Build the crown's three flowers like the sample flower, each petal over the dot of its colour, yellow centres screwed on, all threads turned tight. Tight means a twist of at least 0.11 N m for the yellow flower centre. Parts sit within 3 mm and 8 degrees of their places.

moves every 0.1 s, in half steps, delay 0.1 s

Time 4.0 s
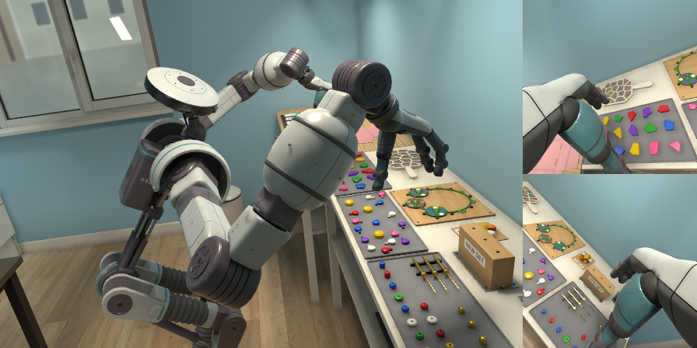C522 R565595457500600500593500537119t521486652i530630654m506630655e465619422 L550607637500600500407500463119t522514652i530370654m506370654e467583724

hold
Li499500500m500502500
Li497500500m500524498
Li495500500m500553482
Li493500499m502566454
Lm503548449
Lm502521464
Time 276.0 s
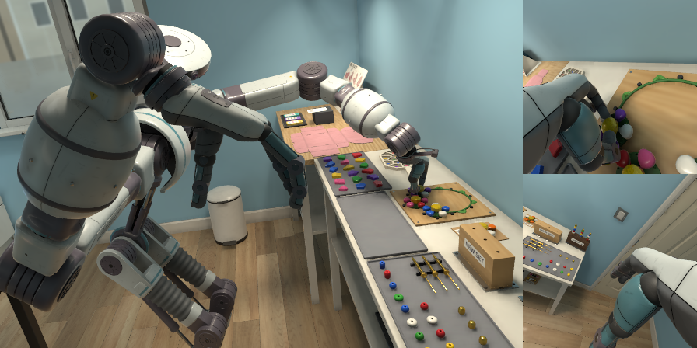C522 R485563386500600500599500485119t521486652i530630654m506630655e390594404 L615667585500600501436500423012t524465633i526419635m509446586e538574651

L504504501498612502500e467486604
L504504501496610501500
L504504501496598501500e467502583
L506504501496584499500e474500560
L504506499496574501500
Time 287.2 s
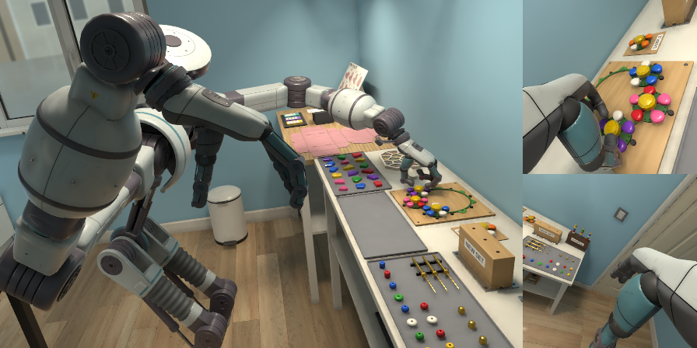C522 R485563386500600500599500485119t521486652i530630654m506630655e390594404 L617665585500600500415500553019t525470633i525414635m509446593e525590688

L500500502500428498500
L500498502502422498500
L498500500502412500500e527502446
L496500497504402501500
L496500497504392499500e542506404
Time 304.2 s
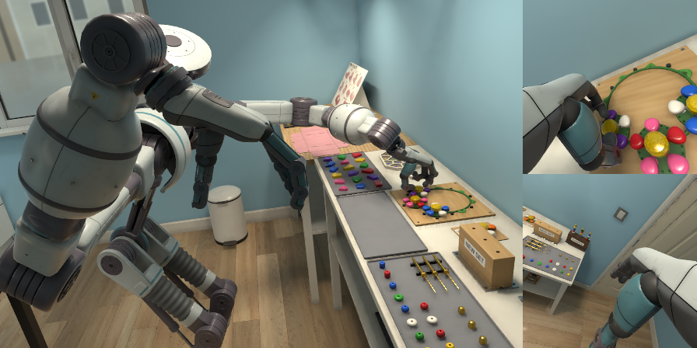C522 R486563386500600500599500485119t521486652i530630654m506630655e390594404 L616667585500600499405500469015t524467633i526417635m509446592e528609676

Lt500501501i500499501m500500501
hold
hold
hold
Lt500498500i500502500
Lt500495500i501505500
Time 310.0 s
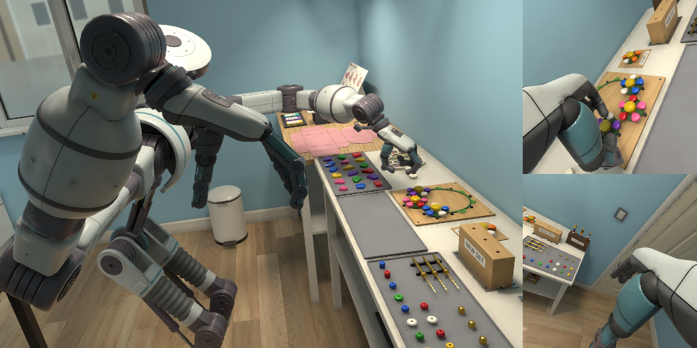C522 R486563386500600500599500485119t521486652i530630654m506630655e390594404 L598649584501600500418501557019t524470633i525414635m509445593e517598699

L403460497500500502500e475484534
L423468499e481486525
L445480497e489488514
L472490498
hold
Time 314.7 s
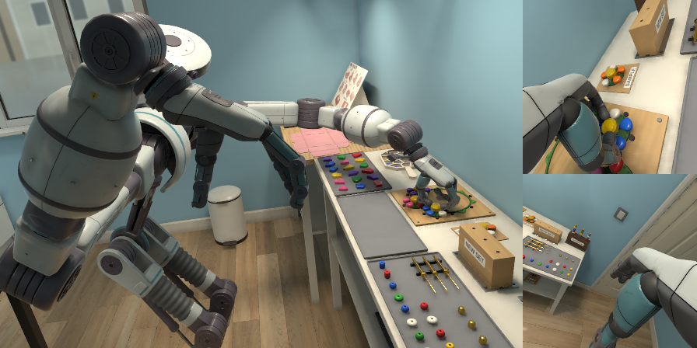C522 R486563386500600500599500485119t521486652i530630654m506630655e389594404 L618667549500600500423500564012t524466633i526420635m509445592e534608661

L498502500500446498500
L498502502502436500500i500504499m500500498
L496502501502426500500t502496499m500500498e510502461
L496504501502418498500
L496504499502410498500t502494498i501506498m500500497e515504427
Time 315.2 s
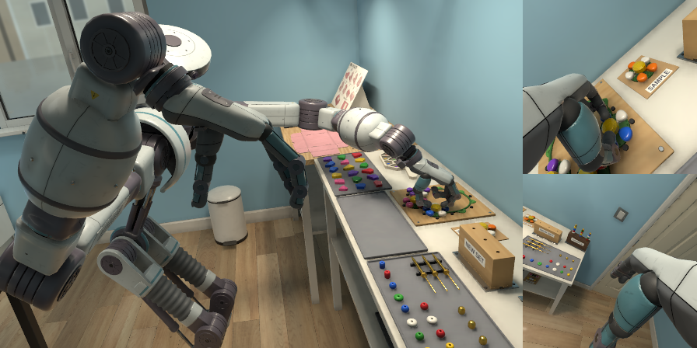C522 R486563386500600500599500485119t521486652i530630654m506630655e389594404 L617667549500600499401500513012t523465633i526420635m509445587e535608657

L496502499502406498500
L496502497504410501500t502493497i501507498m500500498
L496504497504422501500t502492497m500500498e510504408
L496504497504442501500t503492497i501507498
L496502497504462501500t503494498i501506498
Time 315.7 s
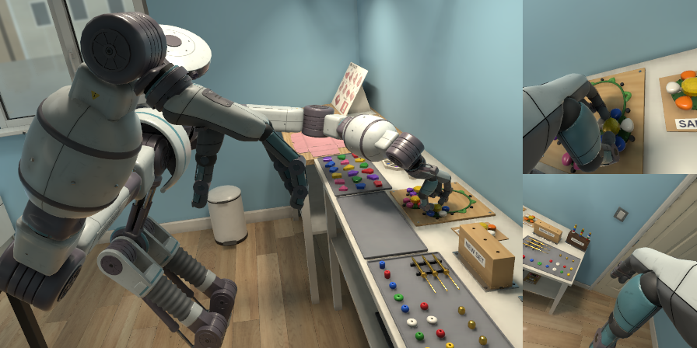C522 R486563386500600500599500485119t521486652i530630654m506630655e390594404 L617667549501600499419500441012t522465633i526420635m509445584e538610637

L498502498502480500500t501498499i500502499m500500501
L498500498t500501500i500500499
Li500499500
Lt500502500i500499500
Li500498500
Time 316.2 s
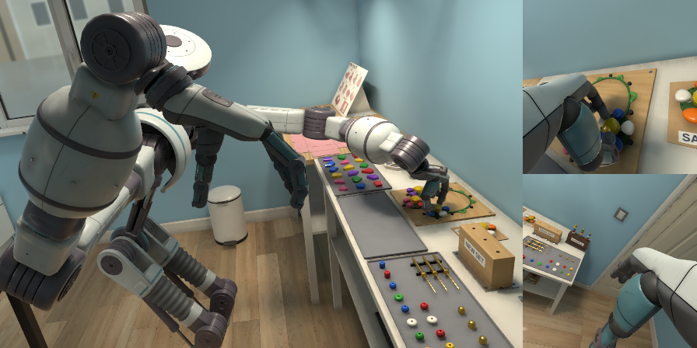C522 R486563386500600500599500485119t521486652i530630654m506630655e390594404 L616667549501600500427500432013t522466633i526419635m509445584e539610631

Lt500504500i499497500
Li499496500
Lt501502500m500500503
Lt502501500i500498500m500500506
Lm500500506
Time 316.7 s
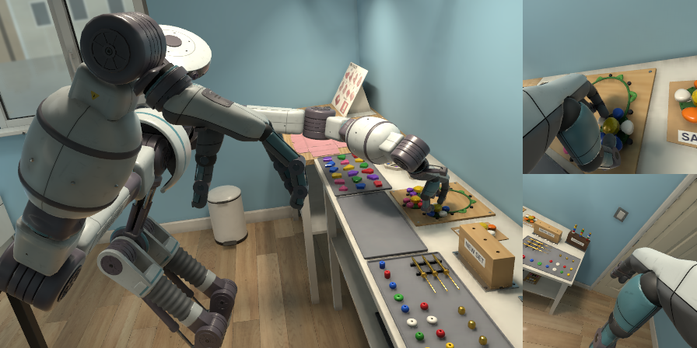C522 R486563386500600500599500485119t521486652i530630654m506630655e390594404 L616667549500600500427500432019t522470633i525415635m509445586e539610630

L500498500t501500500m500500505
L500492500
L500482500
L500474500
L500472498500504500500t500498500i500501500
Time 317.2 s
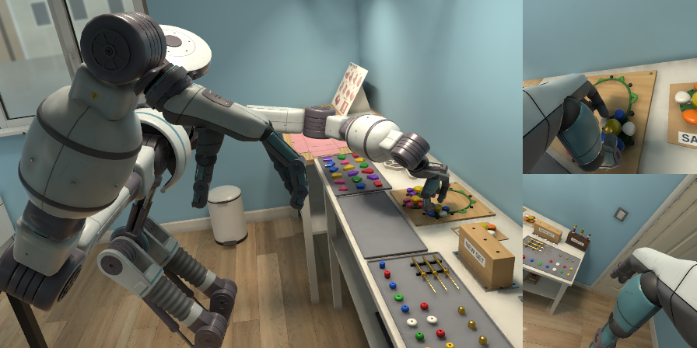C522 R486563386500600500599500485119t521486652i530630654m506630655e390594404 L616665549500600500427500432019t524470633i525414635m509445592e539610631

L509478485500524500500t501499500
L516486473500546502500t500497499i500503499m500500499e503482517
L516504469500554502500t500499500i500501500m500500501e502488521
L514516472500550500500
L509518484500532500500t501496499i501504499m500500499
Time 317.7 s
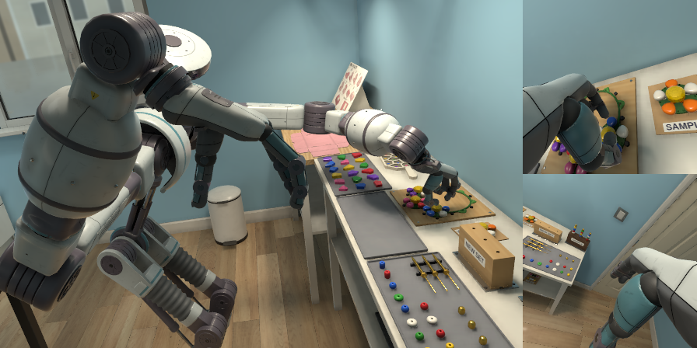C522 R485563386500600500599500485119t521486652i530630654m506630655e390594404 L619662543499600501410500457016t524468633i526416635m509446593e539606633

Lt500500501i500501500m499500500
Lt500499500i500501500
Lt500496499i500504499m500500498
Lt500500499i500500501m501500500
Lt500501501m500500501
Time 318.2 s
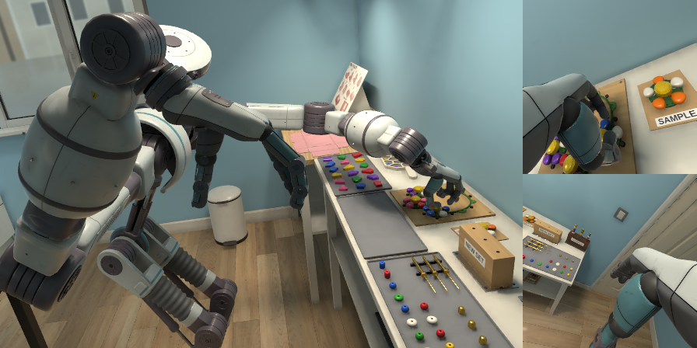C522 R486563386500600500599500485119t521486652i530630654m506630655e390594404 L620663542500600501406500466011t524464632i526420634m508446591e539607635

Lt500502501
Lm500500501
hold
L498506498500502500500
L498514498500504500500
L498524498
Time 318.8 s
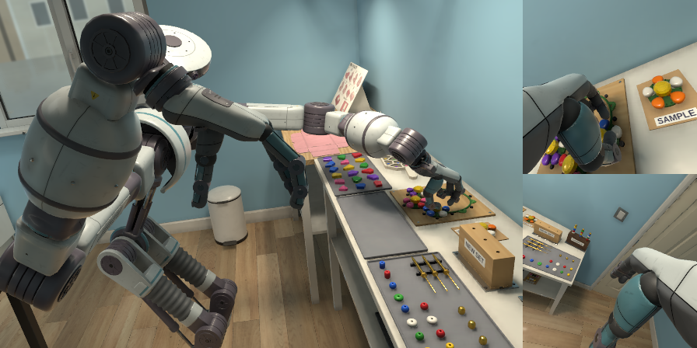C522 R486563386500600500599500485119t521486652i530630654m506630655e390594404 L620664542500600500406500467013t524466633i526418635m509446593e539607635

L500528500t500498500i500502500
L500524500t500495500i501505500
L500514500
L500506500i501505500
Li500505500
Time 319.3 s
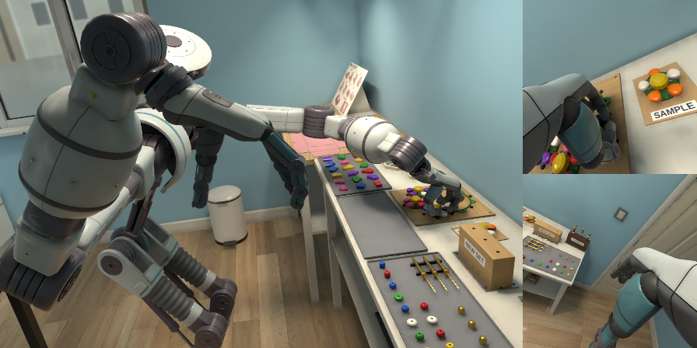C522 R486563386500600500599500485119t521486652i530630654m506630655e390594404 L620669542500600500405500467007t524462633i527423635m509446593e539610635

Lt500499500i500505500
Lt500502499i500501499
Lt500498498i500503498m500500497
Lt501495497i501505497m500501496
hold
Lt501492498i501507498m500500496
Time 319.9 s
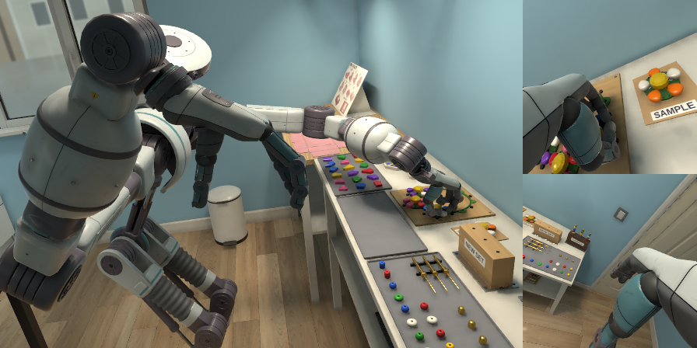C522 R486563386500600500599500485119t521486652i530630654m506630655e390594404 L620669542500600500405500467006t524462633i527426635m509446590e539610635

Lm500500496
Li501507497m500500496
Lt501492497m500500496
L500502500500496500500
L500502500500492500500m500500496
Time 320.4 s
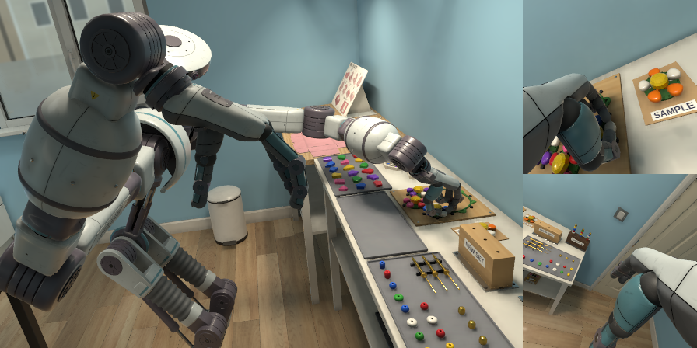C522 R486563386500600500599500485119t521486652i530630654m506630655e390594404 L620669542500600500406500467005t524462634i527426636m509446584e539610635

L500502500500490500500
L502502500500490500500m500499497
hold
Lt501494498i501505498
Lt500498499i500502499m500501500
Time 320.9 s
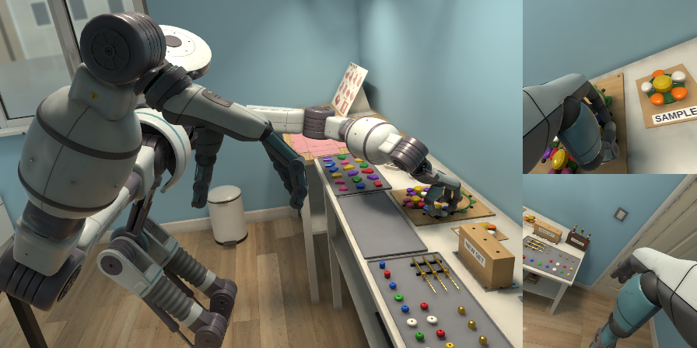C522 R485563386500600500599500485119t521486652i530630654m506630655e390594404 L620669542500600500408500461006t523462633i527426636m509446580e539611633

Lt500501500i500499500m500501501
hold
Lt500501500i500498500
Lt500502500
Lt500504500i499497500
Lt500504500i499494500m500500504
Lt500502500m500500508
Lt501499500m500500508
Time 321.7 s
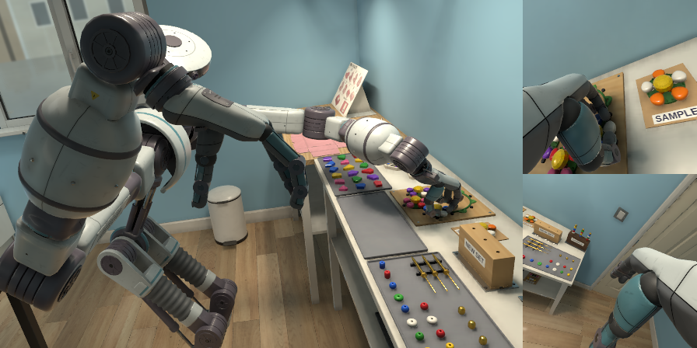C522 R486563386500600500599500485119t521486652i530630654m506630655e390594404 L620669542500600500408500461012t523466633i526420636m509446583e539611633

Lm500500507
Lm500499505
hold
hold
hold
hold
